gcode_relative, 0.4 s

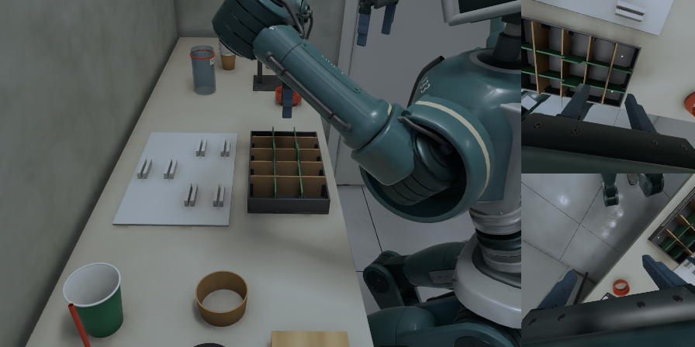R 360 -210 252, 0 0 -100, 0 100 0, 110. L 425 43 133, 0 -1 -100, 65 -76 0, 60. Base. Camera -107 754 573, 53 -62 -58, -76 -66 1

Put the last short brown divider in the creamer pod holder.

T2 G91 G1 X0.0 Y0.1 Z29.3 A0.0 B0.0 C0.0 S60.4
